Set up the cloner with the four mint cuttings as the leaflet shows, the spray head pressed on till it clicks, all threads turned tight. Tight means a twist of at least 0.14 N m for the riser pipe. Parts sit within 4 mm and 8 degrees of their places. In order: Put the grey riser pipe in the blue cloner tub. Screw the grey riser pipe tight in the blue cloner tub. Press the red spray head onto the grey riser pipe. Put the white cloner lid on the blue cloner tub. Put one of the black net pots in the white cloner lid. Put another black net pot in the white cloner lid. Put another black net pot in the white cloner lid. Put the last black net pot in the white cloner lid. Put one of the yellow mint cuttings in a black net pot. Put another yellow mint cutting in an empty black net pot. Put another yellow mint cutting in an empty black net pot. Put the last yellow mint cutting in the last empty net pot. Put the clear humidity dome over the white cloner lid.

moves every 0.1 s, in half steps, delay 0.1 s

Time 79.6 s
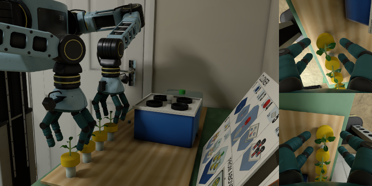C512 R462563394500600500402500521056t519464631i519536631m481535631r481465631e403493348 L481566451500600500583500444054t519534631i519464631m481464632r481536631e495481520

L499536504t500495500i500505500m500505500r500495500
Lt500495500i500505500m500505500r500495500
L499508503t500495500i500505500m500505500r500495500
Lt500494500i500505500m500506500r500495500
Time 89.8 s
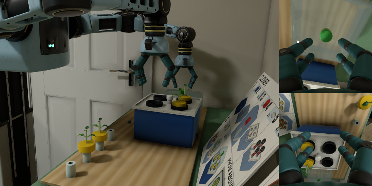C512 R516533440502600500403502526056t518463631i519536631m481536631r481464632e466479380 L553552531500600499600500492049t518532631i519467631m481467631r481533631e487483568

R348536415499508504500
R350548416499506504500
R354560419499506504500
R364578424499506504500
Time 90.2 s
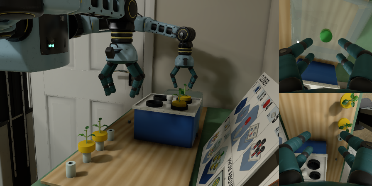C512 R489539424502600500405502530056t518463631i519536631m481536631r481464632e449482362 L553552531500600499600500492049t518532631i519467631m481467631r481533631e487483568

R380592434
R407598452
R434596468
R460578482499502503500e471522491
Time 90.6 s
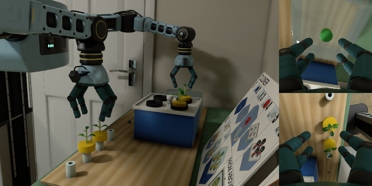C512 R472554414501600500405501532056t518463631i519536631m481536631r481464632e430489351 L553552531500600500600500492049t518532631i519467631m481467631r481533631e487484568

R478556493e490512497
R490532497
R496514499500500500500
hold
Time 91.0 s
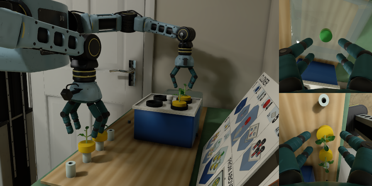C512 R468563412500600500406500533056t518463631i519536631m481536631r481464632e426492350 L554552531500600500600500492049t518532631i519467631m481467631r481533631e487484568

hold
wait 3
R499500503
hold
hold
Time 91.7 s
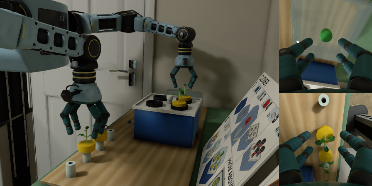C512 R468563412500600500406500533056t518463631i519536631m481536631r481464632e426492350 L553552531500600500600500492049t518532631i519467631m481467631r481533631e487484568

hold
R500516500t500505500i500495500m500495500r500505500
R500534500
R500546500t500505500i500495500m500495500r500505500
R498548501t500505500i500495500m500495500r500505500
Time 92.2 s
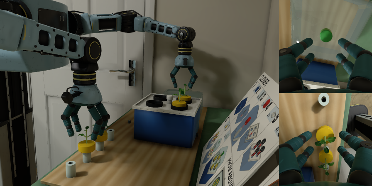C512 R469565413500600500406500533050t518467631i519533631m481534631r481466632e427493351 L553552531500600500600500492049t518532631i519467631m481467631r481533631e487484568

R496536499t500505500i500495500m500494500r500506500
R497520499t500505500i500495500m500494500r500506500
Rt500505500i500495500m500494500r500506500
R498502501t500505500i500495500m500494500r500506500
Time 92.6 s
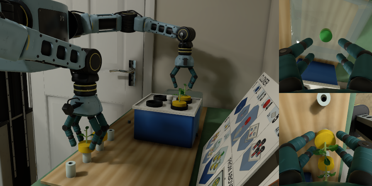C512 R469571412500600500406500533041t518472631i519529631m481529632r481471632e429495351 L554552531500600500600500492049t518532631i519467631m481467631r481533631e487484568

Rt500505500i500495500m500494500r500506500
Rt500505500i500495500m500494500r500506500
Rt500501500i500495500m500499499r500501499
R498498501t500503499i500495499m500494498r500506498
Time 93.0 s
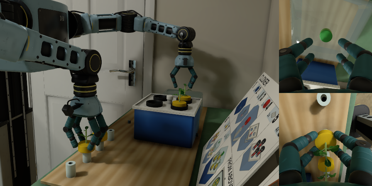C512 R469572412500600500406500533030t518478631i519523631m481523632r481477632e429495351 L553552531500600500600500492049t518532631i519467631m481467631r481533631e487484568

R498490501t500506498i500491497m500489496r500511496
R498476501
R498448501
R502418506t500506498
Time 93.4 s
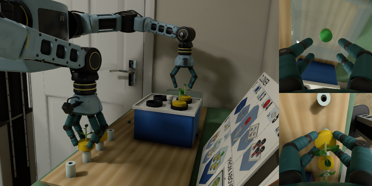C512 R469570412500600500406500533028t518478631i519522631m481522631r481478631e428495351 L554552531500600500600500492049t518532631i519467631m481467631r481533631e487484568

R519390525i500491497m500489497r500511497e524462509
R539376550t500507498i500489497m500488497r500513497e565448522
R563386580t500508498i500488496m500486496r500514496e611446546
R583404605e639450571
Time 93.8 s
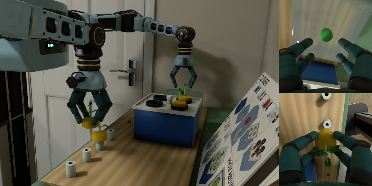C512 R472553417501600500406501533027t519479631i519522631m481522631r481479631e431490352 L553552531500600500600500492049t518532631i519467631m481467631r481533631e487483568

R597428621501502502500e648460593
R603446632e641464608
R605462637502502499500
R605472639501502497500
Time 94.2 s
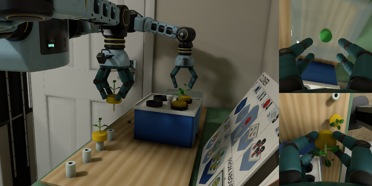C512 R488542435499600499406499534026t519479631i519522631m481521631r481479631e453482364 L554553531500600500600500492049t518532631i519467631m481467631r481533631e487483568

R608480640501502497500
R610486640
R610490640503502497500
R607494637503502497500
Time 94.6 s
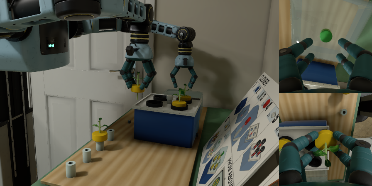C512 R506539458498600499406499535026t519479631i519522631m481521631r481479631e470480387 L554552531500600500600500492049t518532631i519467631m481467631r481533631e487483568

R599500627
R585510612
R562530580
R539548550
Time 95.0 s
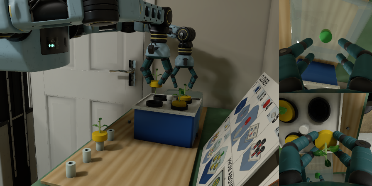C512 R520539476498600499406498535026t519479631i519522631m481521631r481479631e477482413 L554553531500600500600500492049t518532631i519467631m481467631r481533631e487483568

R519556523
R507556508
R500548500
R497536499
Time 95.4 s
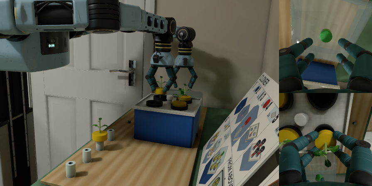C512 R525548482499600500406499535026t519479631i519522631m481521631r481479631e477487422 L554552531500600500600500492049t518532631i519467631m481467631r481533631e487483568

R497522499
hold
hold
hold
